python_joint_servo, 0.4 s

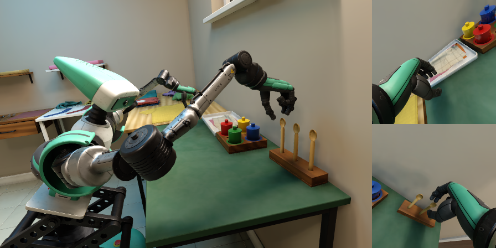R joints 136 41 -79 71 74 -72 27, 768 -228 974, 22 3 -97, 97 8 22, 28, tips 15 25 125, 24 67 126, 6 68 125, -10 40 66, -21 40 59. L joints 125 77 -68 120 76 -78 40, 587 284 902, 18 -1 -98, -98 5 -18, 41, tips 14 -19 124, 21 -75 125, 4 -75 126, -13 -75 122, -28 -77 109. Torso joints 32. Base. Camera 397 -838 1189, 12 94 -31, 98 -16 -11
right.servo_j([2.375, 0.715, -1.370, 1.238, 1.299, -1.252, 0.463])
right.gripper.move(0.028)
right.move_thumb(0.015, 0.025, 0.125)
right.move_index(0.024, 0.067, 0.126)
right.move_middle(0.006, 0.068, 0.125)
right.move_ring(-0.010, 0.040, 0.066)
right.move_little(-0.021, 0.040, 0.059)
left.servo_j([2.190, 1.352, -1.189, 2.093, 1.327, -1.368, 0.696])
left.gripper.move(0.041)
left.move_thumb(0.014, -0.019, 0.124)
left.move_index(0.021, -0.075, 0.125)
left.move_middle(0.004, -0.075, 0.126)
left.move_ring(-0.013, -0.075, 0.122)
left.move_little(-0.028, -0.077, 0.109)
torso.move(0.032)
base.move(0.000, 0.000, 0.000)

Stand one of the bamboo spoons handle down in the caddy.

right.servo_j([2.346, 0.746, -1.340, 1.116, 1.269, -1.188, 0.368])
right.gripper.move(0.018)
right.move_thumb(0.015, 0.030, 0.124)
right.move_index(0.023, 0.065, 0.125)
right.move_middle(0.006, 0.065, 0.124)
right.move_little(-0.021, 0.039, 0.059)
left.move_thumb(0.015, -0.019, 0.124)
left.move_middle(0.004, -0.074, 0.126)
left.move_little(-0.028, -0.076, 0.109)
